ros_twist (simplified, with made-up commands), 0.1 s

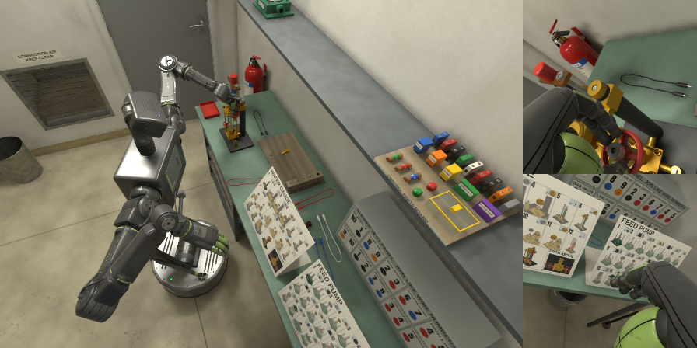R 303 -315 1205, 0 0 -100, 100 1 0, 96, tips 15 -12 123, 21 106 124, 4 106 125, -13 107 122, -28 104 102. L 288 486 1115, -1 0 -100, -28 -96 0, 24, tips 15 -27 124, 24 -66 126, 6 -66 125, -10 -40 66, -22 -39 59. Base. Camera 469 -683 2114, 0 60 -80, 100 6 4

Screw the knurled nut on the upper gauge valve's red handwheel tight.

right_twist: {linear: {x: 0.003, y: 0.001, z: -0.001}, angular: {x: 0.00, y: 0.00, z: 0.00}}
right_gripper: {position: 0.096}
right_thumb: {thumb_x: 0.000, thumb_y: 0.000, thumb_z: 0.000}
right_index: {index_x: 0.000, index_y: 0.000, index_z: 0.000}
right_middle: {middle_x: 0.000, middle_y: 0.000, middle_z: 0.000}
right_ring: {ring_x: 0.000, ring_y: 0.000, ring_z: 0.000}
right_little: {little_x: 0.000, little_y: 0.000, little_z: 0.000}
left_twist: {linear: {x: 0.000, y: 0.000, z: 0.000}, angular: {x: 0.00, y: 0.00, z: 0.00}}
left_gripper: {position: 0.025}
left_thumb: {thumb_x: 0.000, thumb_y: 0.000, thumb_z: 0.000}
left_index: {index_x: 0.000, index_y: 0.000, index_z: 0.000}
left_middle: {middle_x: 0.000, middle_y: 0.000, middle_z: 0.000}
left_ring: {ring_x: 0.000, ring_y: 0.000, ring_z: 0.000}
left_little: {little_x: 0.000, little_y: 0.000, little_z: 0.000}
cmd_vel: {linear: {x: 0.000, y: 0.000}, angular: {z: 0.00}}
